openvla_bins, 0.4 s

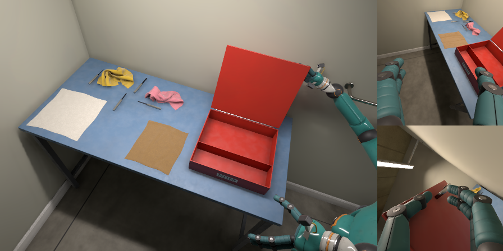R 490 -276 1089, -87 -48 -11, -10 -5 99, 27, tips 0 -23 146, 12 21 147, -12 21 146. L 223 264 664, -68 -10 73, 63 -59 51, 126, tips 0 75 145, 12 -74 147, -12 -74 147. Base. Camera 1053, 7 -60 -79

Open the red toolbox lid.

129 128 129 126 130 130 52 128 129 128 128 128 128 128 128 128 128 128 128 128 128 128 255 128 128 128 128 128 128 128 128 128 128 128 128
